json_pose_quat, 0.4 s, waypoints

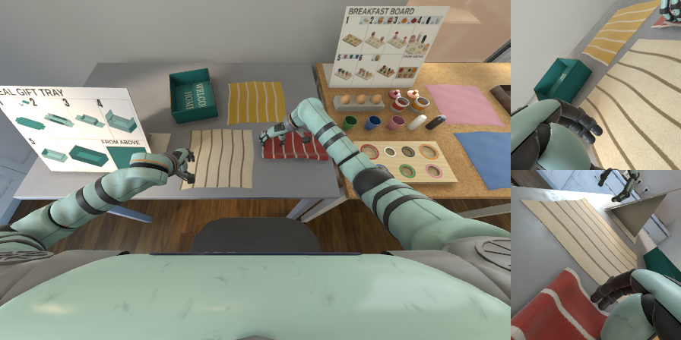R 490 -68 819, 0 4 -100, 2 100 4, 54, tips 13 6 104, 18 73 106, 3 73 105. L 356 225 881, 0 0 -100, -100 0 0, 42, tips 13 -13 104, 18 -67 105, 3 -67 105. Base. Head 0 60. Camera 95 1 1403, 43 0 -90, 0 -100 0
{"right": {"position": [0.490, -0.068, 0.819], "rotation": [0.001, -0.011, -1.000, -0.019], "gripper": 0.054, "thumb": [0.013, 0.006, 0.104], "index": [0.018, 0.073, 0.106], "middle": [0.003, 0.073, 0.105]}, "left": {"position": [0.356, 0.225, 0.881], "rotation": [0.001, 0.706, -0.709, 0.000], "gripper": 0.042, "thumb": [0.013, -0.013, 0.104], "index": [0.018, -0.067, 0.105], "middle": [0.003, -0.067, 0.105]}, "base": [0.000, 0.000, 0.000], "head": [0.000, 1.052]}

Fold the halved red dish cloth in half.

{"right": {"position": [0.490, -0.068, 0.813], "rotation": [-0.002, -0.011, -1.000, -0.018]}, "left": {"thumb": [0.013, -0.012, 0.104]}}
